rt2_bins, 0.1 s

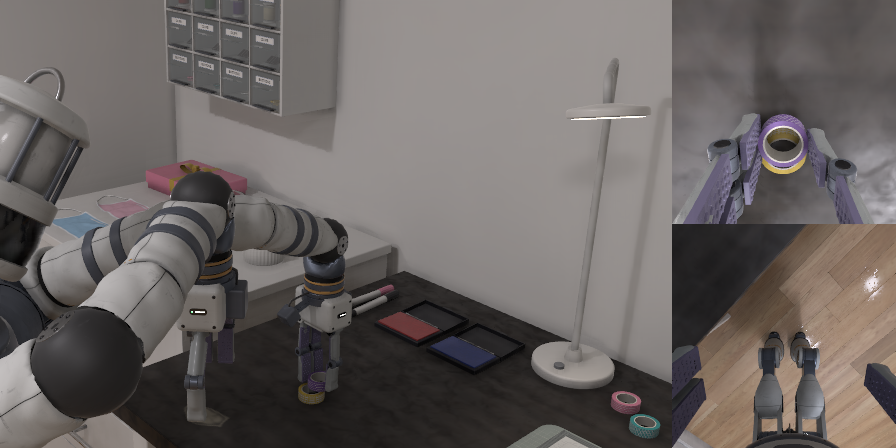R 343 22 218, 0 0 -100, 0 -100 0, 120. L 464 383 37, 0 0 -100, 70 -71 0, 38. Camera 504 -892 771, -2 94 -35, 100 3 3

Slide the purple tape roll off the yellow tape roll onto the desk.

0 128 128 128 128 128 128 0 134 133 128 128 128 128 180
